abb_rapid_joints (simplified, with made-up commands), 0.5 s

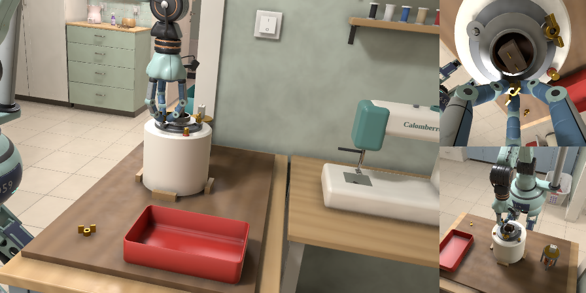R joints -4 13 95 -1 62 64, 466 33 213, 0 -1 -100, 52 -86 0, 11, tips 0 -14 146, 11 9 146, -10 8 145. Torso joints 198. Base. Camera 760 -838 494, -16 92 -36, 97 21 10
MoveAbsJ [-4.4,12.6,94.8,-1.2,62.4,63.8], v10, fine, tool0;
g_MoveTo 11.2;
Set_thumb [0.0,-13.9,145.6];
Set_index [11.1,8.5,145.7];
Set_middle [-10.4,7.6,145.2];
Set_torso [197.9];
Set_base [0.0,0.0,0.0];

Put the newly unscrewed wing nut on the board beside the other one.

MoveAbsJ [-4.4,12.1,93.9,-1.2,63.7,55.1], v20, fine, tool0;
g_MoveTo 0.0;
Set_thumb [0.0,-10.1,144.1];
Set_index [5.4,3.2,142.4];
Set_middle [-5.7,3.3,142.0];
Set_base [0.1,-0.1,0.0];
